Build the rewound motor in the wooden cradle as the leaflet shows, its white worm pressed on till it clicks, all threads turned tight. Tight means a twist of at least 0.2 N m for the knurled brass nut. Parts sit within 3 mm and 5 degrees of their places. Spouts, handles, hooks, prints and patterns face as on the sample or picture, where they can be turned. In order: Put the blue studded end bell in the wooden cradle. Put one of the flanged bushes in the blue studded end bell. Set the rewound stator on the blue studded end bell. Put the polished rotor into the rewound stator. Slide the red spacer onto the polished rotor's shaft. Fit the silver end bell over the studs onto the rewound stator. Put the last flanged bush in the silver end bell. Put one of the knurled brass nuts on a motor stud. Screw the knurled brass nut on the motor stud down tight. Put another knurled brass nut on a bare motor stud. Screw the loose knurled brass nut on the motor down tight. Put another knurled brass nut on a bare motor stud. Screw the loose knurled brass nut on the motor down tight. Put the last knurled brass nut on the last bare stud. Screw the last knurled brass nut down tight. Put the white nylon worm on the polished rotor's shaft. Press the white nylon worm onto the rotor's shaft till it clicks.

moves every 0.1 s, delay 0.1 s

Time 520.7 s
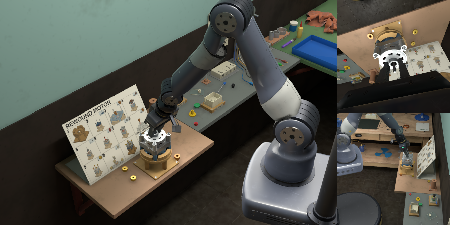C539 R490763552474593525432500427031e544635520

hold
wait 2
R501491500
R501482500
R501477500500499500500
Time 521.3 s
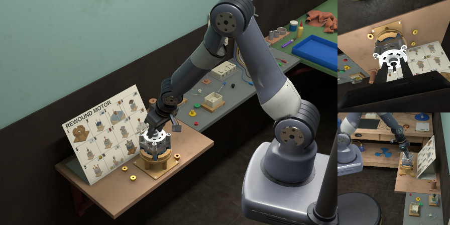C539 R490761552474593525432500427035e546633519

R504477500500496500500
R516478503500491500500
R529481506500487500505
R538492507500484499500
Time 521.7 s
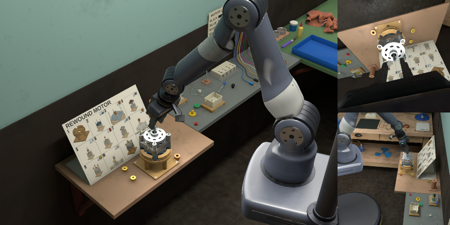C539 R493753552472593523437500422035e553629517

R541505508500483499500
R532518506500484499500
R520527503500485499500
R512533502500486499500
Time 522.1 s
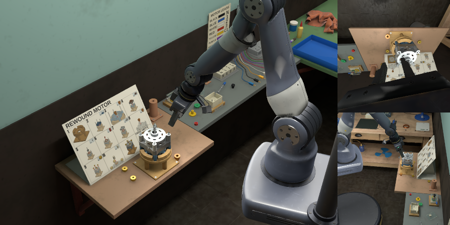C539 R510755555468594514459500409040e560627523

R507536501500487500500
R503537500500488500500
R500538500500488500500
R498540501500487500500
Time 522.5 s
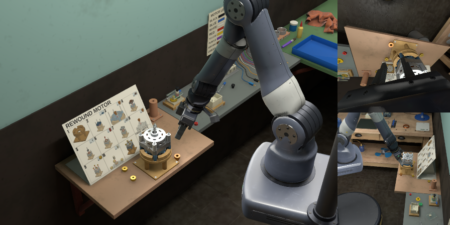C539 R512771555467594507477499403040e550637536

R496540501501487500500
R495533501501489500500
R495521502500492500500
R497510502
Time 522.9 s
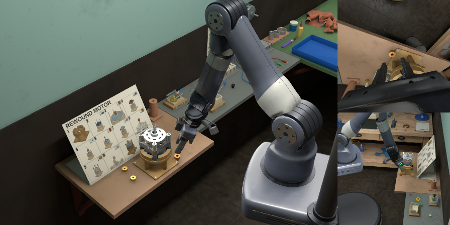C539 R510787556466594501494499400040e541650545

R499503501
hold
hold
R500506500
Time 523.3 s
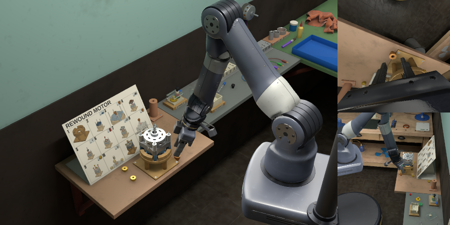C539 R510789556466594500496499400040e541651546

R500513499
R501515499
R501512500
R501507501
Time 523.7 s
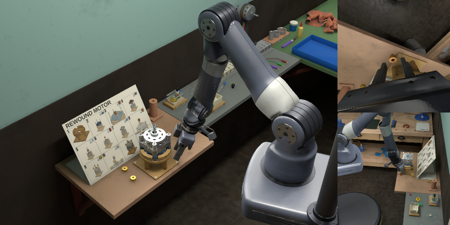C539 R510794556466594500496499400040e538656548

hold
hold
R500499499500499500470
hold
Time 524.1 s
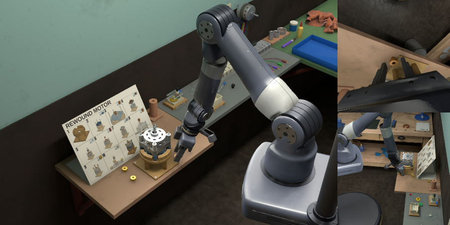C539 R510795556466594500497499400040e538656549

R500499500
hold
hold
hold
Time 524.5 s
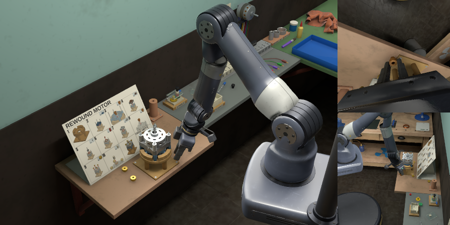C539 R510795556466594500497499400021e538656549

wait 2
R501494500
R501487500
R504481501500502500500
R506474503500503500500
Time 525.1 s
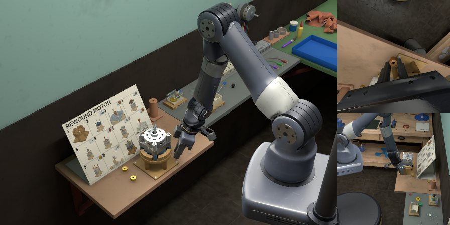C539 R510792556466594500497499400021e540652547

R507462503500504500500
R505451502500505500500
R502446501500506500500
R498445499500506500500
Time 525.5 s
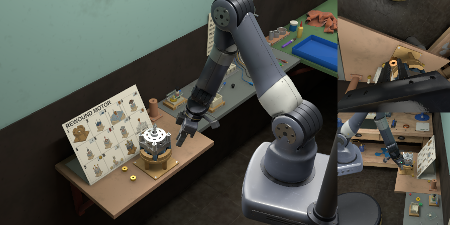C539 R512777558466594503491500400021e549640540

R489448496500507500500
R478455493499507500500
R465469490499507500500
R458483487500506500500
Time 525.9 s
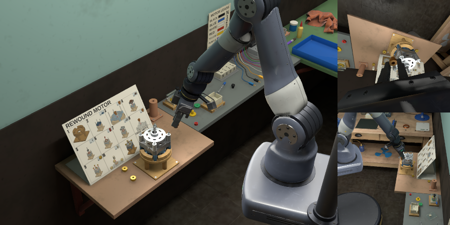C539 R505753556466594506480499402021e560627522

R463492488500505500500
R473496492500504501500
R487499496
R495500499
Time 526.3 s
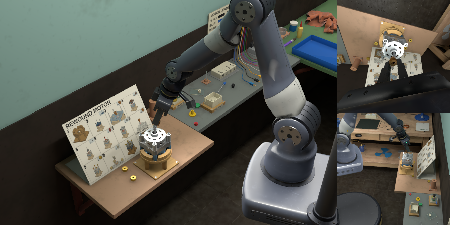C539 R490750551467594509474500403021e555628520

R500500500
hold
hold
hold
R501501500
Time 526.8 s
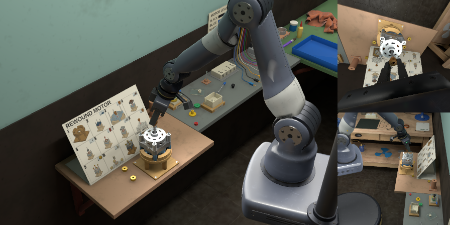C539 R490750551467594509474500404021e555629520

R501504500
R501505500
R501504500
R501503500
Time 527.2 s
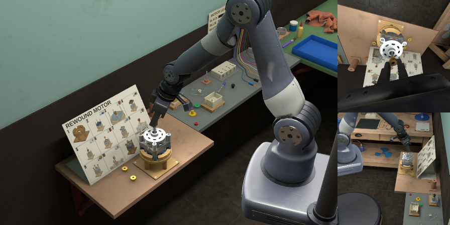C539 R490752551467594509474500404021e554629520

R501503500
R500502500
R500501500
hold
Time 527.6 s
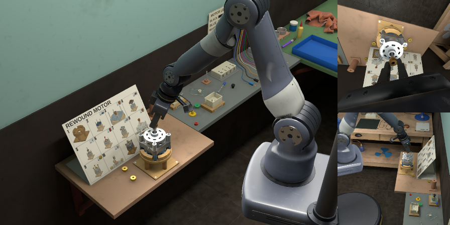C539 R490753551467594509474500404021e553630521

R501500500
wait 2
R501505500
R501510501
R500511501
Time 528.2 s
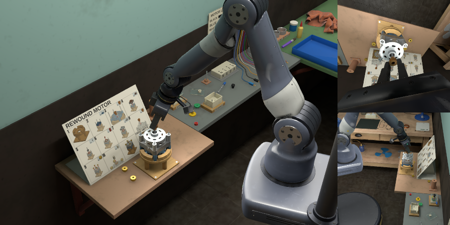C539 R490756551467594509474500404021e551631522

R500509500
R501508500
R501508500
R501510500
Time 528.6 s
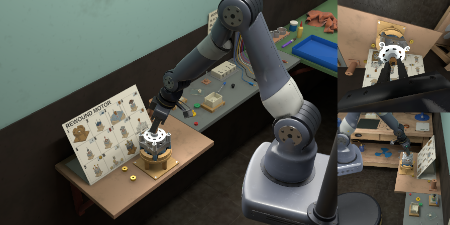C539 R490759551466594509474500404021e549632523

R501513500
R502516499
R502517499
R503517499
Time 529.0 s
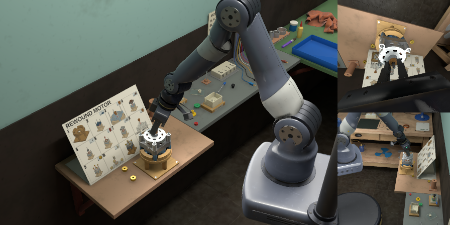C539 R490761551465593509474500404021e548634524

R503518499
hold
hold
R502513499
R502509499
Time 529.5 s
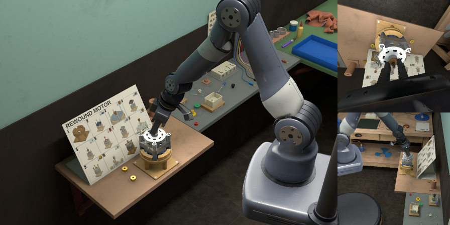C539 R490761551464593510474500404021e548634524

R502505499
R501502500499500498510
R501502500499500498500
hold
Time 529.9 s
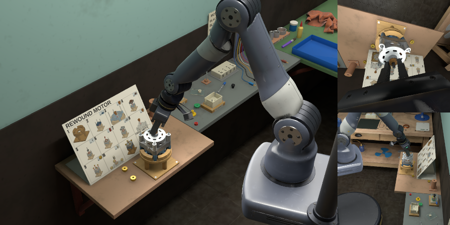C539 R490761551466594509473500404030e548634524

hold
hold
R501499500
hold
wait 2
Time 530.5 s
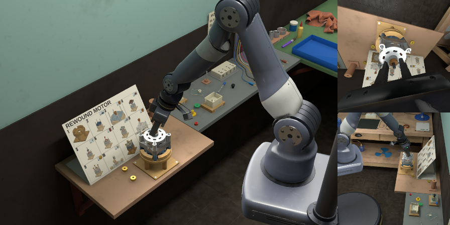C539 R490761552467594509473500404031e548634524

R501492500
R500485499
R499478498499500499500
R497476496499500498508
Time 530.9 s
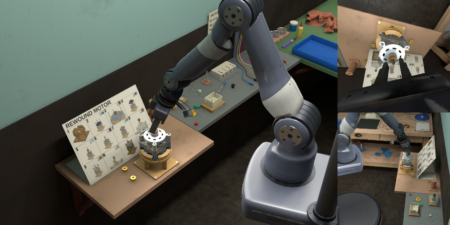C539 R490755551467594508473499404031e551631522

R490486488499501495500
R480500478498502493500
R473513472497502492500
R472522471497502493500
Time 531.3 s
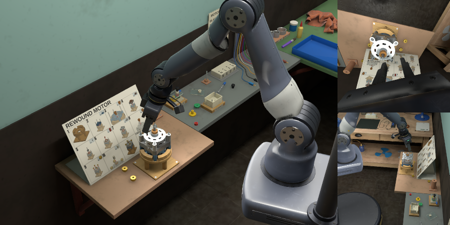C539 R482754543477597506471499404039e546633518

R476531474498502493500
R482538478498501492500
R487544484497501492500
R492547489497502492500
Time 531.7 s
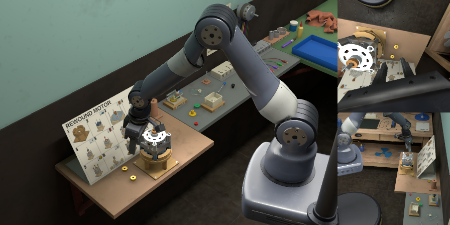C539 R473770533489599504469500405039e530646517

R496546493497502493500
R499542496498502494500
R501532498499501496500
R501522499499500497500
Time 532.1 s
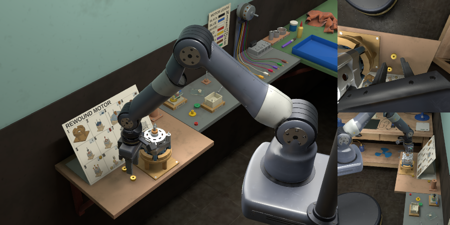C539 R472789531499600501466500406039e518660518

R501511500
R501504500
hold
hold
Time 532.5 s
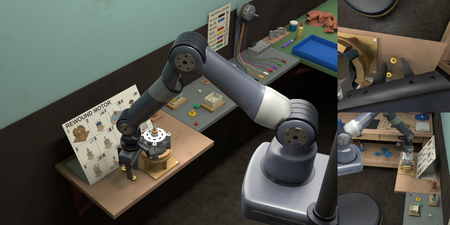C539 R472792531500600500466500406039e517663519

hold
R501506500
R501513500
R500515501
R501512501
